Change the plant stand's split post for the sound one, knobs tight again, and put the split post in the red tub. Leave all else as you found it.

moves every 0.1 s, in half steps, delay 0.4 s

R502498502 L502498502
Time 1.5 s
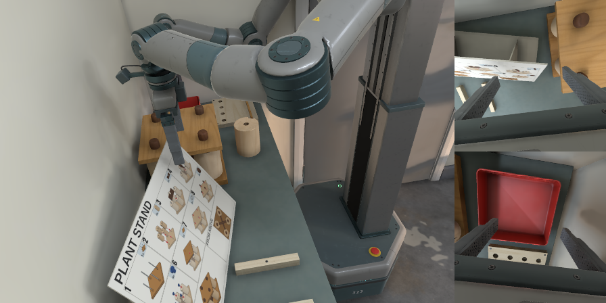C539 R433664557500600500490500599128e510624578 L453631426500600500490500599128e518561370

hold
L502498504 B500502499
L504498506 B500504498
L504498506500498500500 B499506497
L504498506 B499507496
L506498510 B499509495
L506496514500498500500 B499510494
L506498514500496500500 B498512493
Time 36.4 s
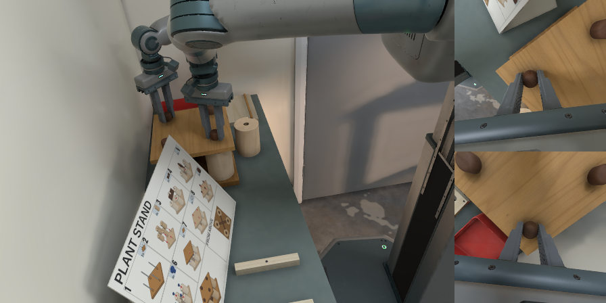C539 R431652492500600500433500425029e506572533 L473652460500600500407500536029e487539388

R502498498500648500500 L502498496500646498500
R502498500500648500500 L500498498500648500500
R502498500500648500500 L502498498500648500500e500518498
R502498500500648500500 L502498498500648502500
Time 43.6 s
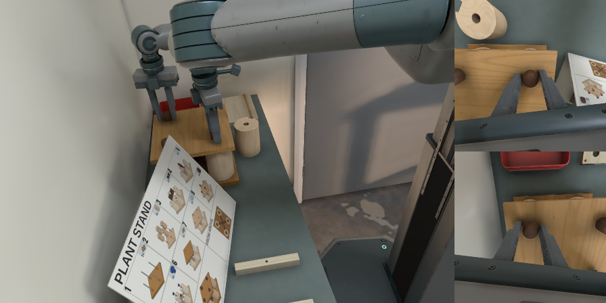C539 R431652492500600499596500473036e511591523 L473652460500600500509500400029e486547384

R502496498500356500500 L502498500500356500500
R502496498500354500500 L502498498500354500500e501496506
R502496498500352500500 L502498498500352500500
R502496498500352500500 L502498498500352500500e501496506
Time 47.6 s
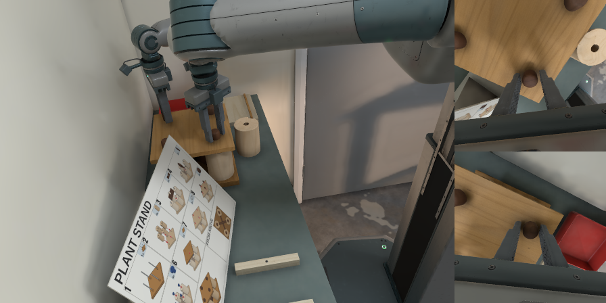C539 R431651492500600500481500598038e508580530 L473651460500600500585500552038e486544385

R504498498500648500500 L502498498500648500500e502508498
R504496498500648500500 L502498498500648500500
R504498498502646500500e499520478 L502498498502648500500e500506500
R502498498502646500500 L504498498502648500500
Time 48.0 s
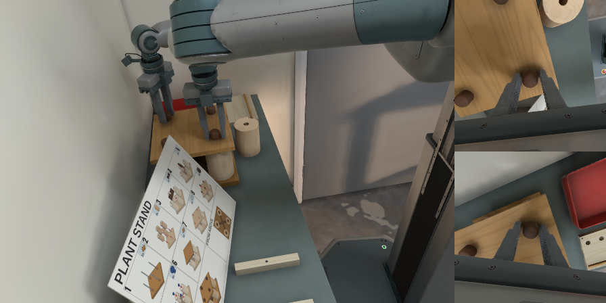C539 R431651492500600500559500581038e509584528 L473651460500600500597500474038e486545385

R502498498500646500500 L504498498500648500500
R502498498500632500462 L502498498500632500461e502508500
R502496498500558500500 L504498498500556500500
R504498500500468500500 L502496498500468500500
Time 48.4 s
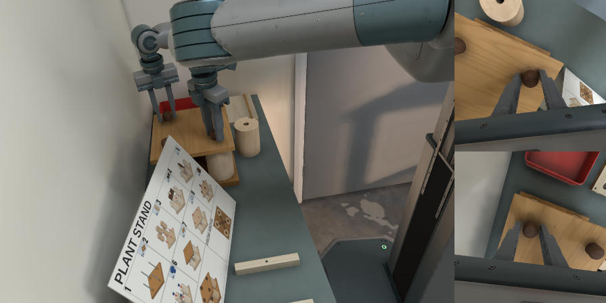C539 R431651492500600500599500513038e510588525 L473652460501600500546500411038e486546384

R504498500500396500500 L502496498500396500500e500498504
R504498500500364500500 L502496498500364500500
R502498500500356500500e488468516 L502496498500354502500
R502498500500354500500 L502496498500352502500
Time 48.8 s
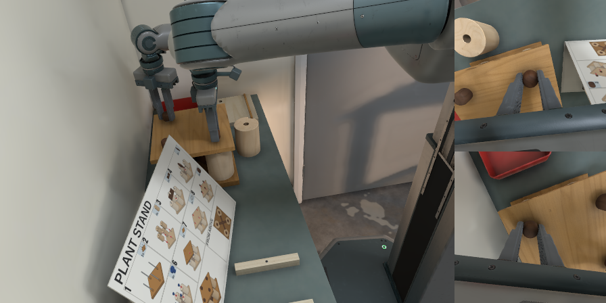C539 R431651492500600500595500469029e511590523 L473652460500600500504500400028e486547384

R502498500500352502500 L502496498500352502500e501494506
R502498500500352502500 L502496498500354502500
R500498498500352502500 L502496498500354502500e501492508
R500498498500352502500 L502496498500354502500
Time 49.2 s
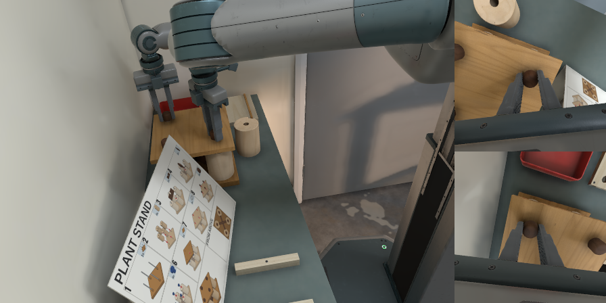C539 R432651492501600500590499544029e509586526 L473652460501600500573500431028e486546384

R500498498500352502500 L502496498500352500500e501494508
R500498498500352502500 L504496498500352500500
R500498498500352502500 L504496498500352500500
R500498496500352500500 L504496498500352500500e501494508
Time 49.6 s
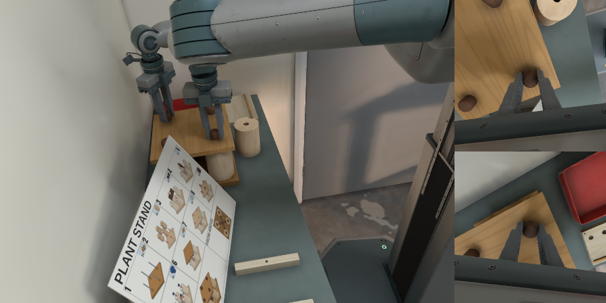C539 R432651492501600500529500596029e509582529 L473652460500600500600500506028e486545385

R500498496498352500500 L504496498498352500500
R500498496498352500500e488476501 L504496498498352500500
R502498496498352500500 L504496498500352500500
R501498494498352500500 L504496500500352500500e503492510
